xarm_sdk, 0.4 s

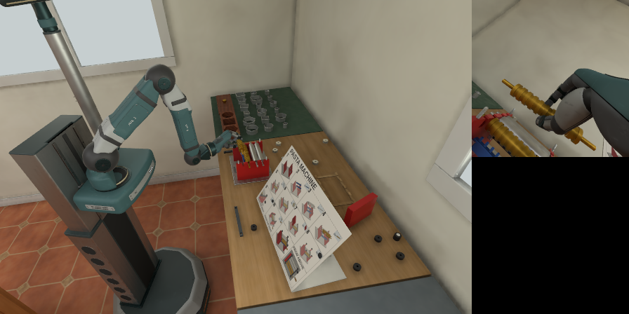R 483 355 182, 64 52 -57, 46 34 82, 12, tips 15 26 124, 15 61 125, 6 45 62. Base. Camera 679 -604 865, -17 76 -62, 98 16 -8
arm.set_servo_cartesian([482.9, 355.2, 181.9, 124.6, -1.1, 128.4])
arm.set_gripper_position(108)
arm.move_thumb(15.3, 26.0, 124.2)
arm.move_index(15.3, 61.4, 125.3)
arm.move_middle(6.4, 45.1, 62.2)
base.move(0.0, 0.0, 0.0)

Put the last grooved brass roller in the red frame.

arm.set_servo_cartesian([484.0, 355.4, 137.2, 124.0, -0.9, 128.4])
arm.set_gripper_position(0)
arm.move_thumb(17.6, 47.9, 117.4)
arm.move_index(18.9, 42.2, 118.1)
arm.move_middle(6.3, 44.7, 63.0)
